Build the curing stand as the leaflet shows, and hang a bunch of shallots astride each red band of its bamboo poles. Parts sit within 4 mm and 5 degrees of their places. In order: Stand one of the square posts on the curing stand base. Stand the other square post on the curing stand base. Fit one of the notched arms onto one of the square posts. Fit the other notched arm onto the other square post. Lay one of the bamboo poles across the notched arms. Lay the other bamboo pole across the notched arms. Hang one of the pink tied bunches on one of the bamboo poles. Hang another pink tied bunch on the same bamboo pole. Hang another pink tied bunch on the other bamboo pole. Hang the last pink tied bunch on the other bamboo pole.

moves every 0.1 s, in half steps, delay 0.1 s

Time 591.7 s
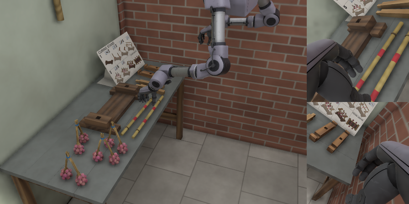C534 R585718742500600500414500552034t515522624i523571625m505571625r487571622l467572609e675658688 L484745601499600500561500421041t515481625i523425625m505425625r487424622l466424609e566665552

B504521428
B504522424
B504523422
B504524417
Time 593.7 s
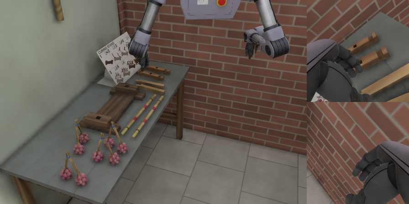C534 R648718683500600500506500600034t515522624i523571625m505571625r487571622l467572609e642657578 L476745707500600500458500409041t515481625i523425625m505425625r487424622l466424609e471665613

B501506478
B501504486
hold
hold
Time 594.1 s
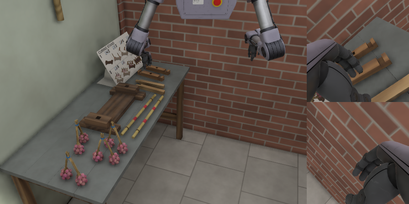C534 R650718679500600500512500599034t515522624i523571625m505571625r487571622l467572609e638658575 L479745713500600500453500412041t515481625i523425625m505425625r487424622l466424609e469665618

hold
R500504500 L500504500
R500518500e500516500 L500516500e500518500
R500534500e500534500 L500534500e500536500
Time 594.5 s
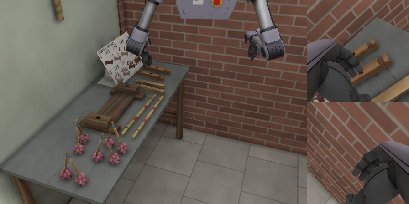C534 R650718679500600500512500599034t515522624i523571625m505571625r487571622l467572609e638658575 L479745713500600500453500412041t515481625i523425625m505425625r487424622l466424609e469665618

R500548500e500546500 L500548500e502546501
R500552500e496546502 L500554500e505548504
R500550500e496546502 L500550500e503546503
R500546500e500544500 L500544500e500544500
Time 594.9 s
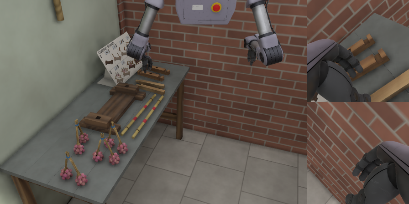C534 R650727679500600500512500599034t515522624i523571625m505571625r487571622l467572609e637666575 L479754713500600500453500412041t515481625i523425625m505425625r487424622l466424609e470673618

R500534500e504540498 L500534500e495540496
R500520500e507528498 L500520500e494530495
hold
hold
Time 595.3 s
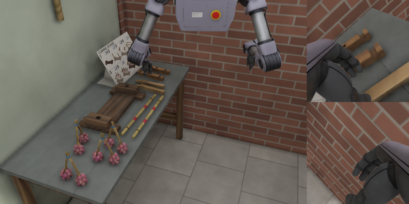C534 R650735679500600500512500599034t515522624i523571625m505571625r487571622l467572609e638674575 L479761713500600500453500412041t515481625i523425625m505425625r487424622l466424609e469682618

hold
hold
L504528498
L507556498500498500500
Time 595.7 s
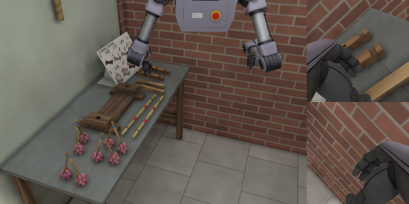C534 R650734679500600500512500599034t515522624i523571625m505571625r487571622l467572609e638674575 L479761713500600500453500412041t515481625i523425625m505425625r487424622l466424609e469682618

L508572499
L506570499498498499500
L501558498
L500542500
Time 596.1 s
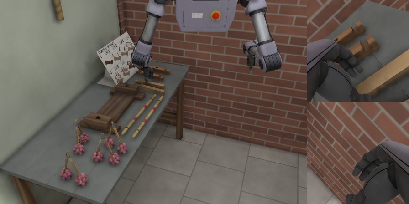C534 R650734679500600500512500599034t515522624i523571625m505571625r487571622l467572609e638674575 L481774713500600500454500411041t515481625i523425625m505425625r487424622l466424609e475685623

L500524500
L500510500
hold
hold
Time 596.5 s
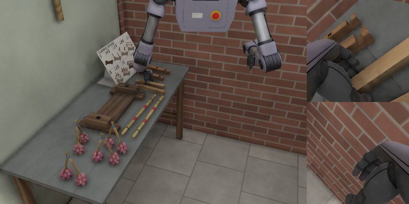C534 R650734679500600500512500599034t515522624i523571625m505571625r487571622l467572609e638674575 L481780713500600500454500411041t515481625i523425625m505425625r487424622l466424609e478686626

Lt500495500i500503500m500504500r500504500l501503500
Lt500492500i499507500m500507500r501507500l501507500
Lt500489500i499510500m500510500r501510500l502509500
Lt500489500i499511500m500510500r501510500l502510500
Lt500500499i500505500m500505500r500505500l501505500
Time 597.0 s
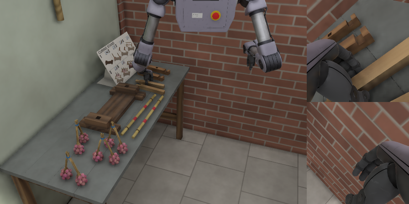C534 R650734679500600500512500599034t515522624i523571625m505571625r487571622l467572609e638674575 L481780713500600500454500411025t515473625i522433626m505433626r487433622l467432609e478686626

Lt501495498m500501499r500505500l501505500
Lt502482494i499507497m500503498r500502499
Lt503471490i499512496m500505498r500504499
L500484500502500501500t503470488i499514495m500507497r500505498
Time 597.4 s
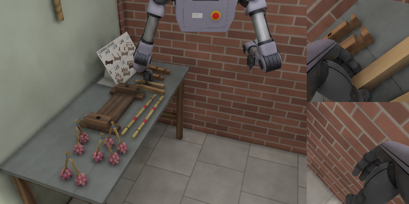C534 R650734679500600500512500599034t515522624i523571625m505571625r487571622l467572609e638674575 L481780713500600500454500411022t515472624i522435626m505435625r488436622l469437609e478686626

L498454499500500503500t503471489i499516495m500508497l500503499
L487428487502500510500t502472489
L469416469509500520500
L456418453514498530500r500504499l499500500
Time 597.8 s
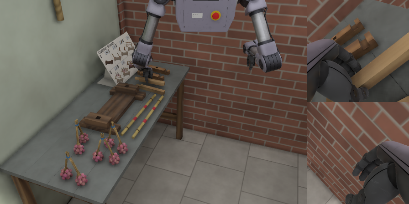C534 R650734679500600500512500599034t515522624i523571625m505571625r487571622l467572609e638674575 L480772712497600500454499411020t516470624i522435625m505435625r488437622l469439609e475685620

L449426445516498534500
L449436445515498536500
L448440447516500537500
L454446449516500534500
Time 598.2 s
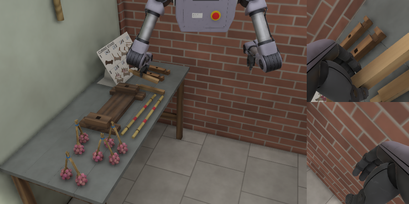C534 R650734679500600500512500599034t515522624i523571625m505571625r487571622l467572609e638674575 L469756702476596510455498410020t516470624i522435626m505435625r488437622l469438609e469676603

L459454456514500530500
L464460462511500527500
L467466468509500523500
L470468467509500523500
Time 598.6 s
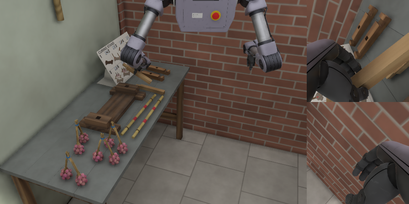C534 R650734679500600500512500599034t515522624i523571625m505571625r487571622l467572609e638674575 L459745692454586520456497410020t516470624i522435626m505435625r488437622l469438609e461664590

L470468467509500523500
L470468467512498526500
L467468468514498530500
L471470469516500534500
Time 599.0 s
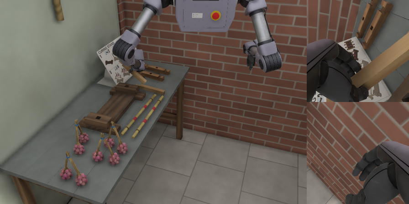C534 R650735679500600500512500599034t515522624i523571625m505571625r487571622l467572609e638674575 L453738687441577525457496410020t516470624i522435626m505435625r488437622l469438609e455656588

L476474472516500537500
L482480478516500537500
L487488484516500537500
L489494488516498537500
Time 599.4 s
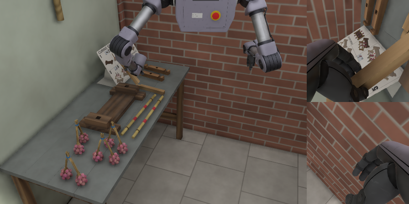C534 R650734679500600500512500599034t515522624i523571625m505571625r487571622l467572609e638674575 L447732681423554533459496409020t516470624i522435626m505435625r488437622l469438609e455653584

L494498492518498538500t501472489i499516494
L497500495516498537500
L500504497515498538500
L500506500515498536500
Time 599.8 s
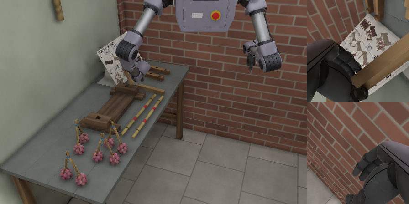C534 R650734679500600500512500599034t515522624i523571625m505571625r487571622l467572609e638674575 L445730680412531537461497408020t515470624i522435625m505435625r488437622l469438609e461658584

L502506501513500531500
L500504500511500525500
L500504500508498519500
L500502500505498512500
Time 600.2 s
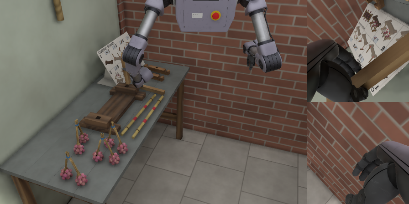C534 R650734679500600500512500599034t515522624i523571625m505571625r487571622l467572609e638674575 L445730679408505538462497408020t515470624i522435625m505435625r488437622l469438609e469666587

L500500500502500507500
hold
hold
hold
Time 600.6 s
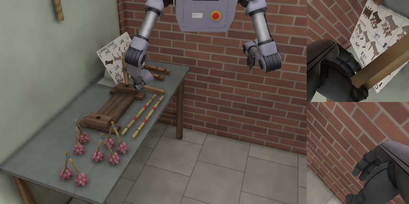C534 R650735679500600500512500599034t515522624i523571625m505571625r487571622l467572609e638674575 L445730679407500538462497407020t515470624i522435625m505435625r488437622l469438609e469667587

hold
hold
L500500503
hold
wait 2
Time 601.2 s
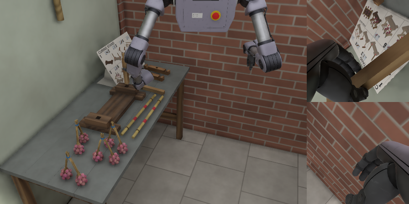C534 R650734679500600500512500599034t515522624i523571625m505571625r487571622l467572609e638674575 L445730680407500538462497407020t515470624i522435625m505435625r488437622l469438609e469667588

hold
L500504497
L500508497497500500500t501472490i499516495r500505498
L500512497496500502500
L500512497494500501500
L501512496494500501500
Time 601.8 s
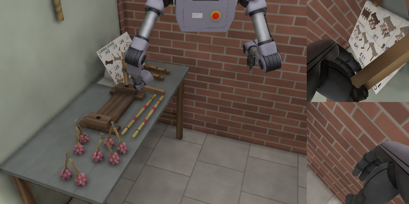C534 R650734679500600500512500599034t515522624i523571625m505571625r487571622l467572609e638674575 L445732679407500538462495407020t515471624i522435625m505435625r488437621l469438609e470668588

L500512497
L498512499
L500510500
L498512499
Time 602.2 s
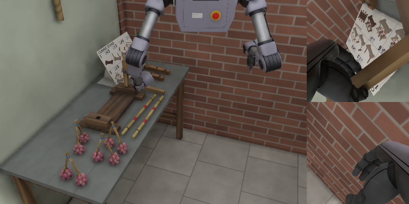C534 R650734679500600500512500599034t515522624i523571625m505571625r487571622l467572609e638674575 L445735679407501538462493408021t515471624i522435625m505436625r488437621l469438609e470668588

L500512500
L500512500
L500512500
L500512500
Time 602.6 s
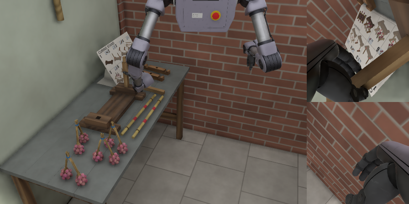C534 R650734679500600500512500599034t515522624i523571625m505571625r487571622l467572609e638674575 L445737679407501538462493408020t515470624i522435625m505435625r488437621l469438609e472670590

L500512500
L500512500
L500512500
L500512500
